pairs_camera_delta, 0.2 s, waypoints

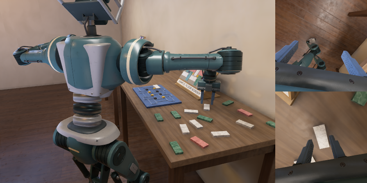R 379 56 1066, 3 93 36, 94 10 -32, 41. L -411 -140 1318, 2 93 36, 86 -20 46, 110. Base. Camera 485, -3 -93 -36

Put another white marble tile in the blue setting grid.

R: position x=+2 y=+2 z=-1 rotation rx=-0.2 ry=-0.5 rz=-0.3 | L: position x=+0 y=+0 z=+0 | base forward=+0 left=+0 turn_left=+0.0
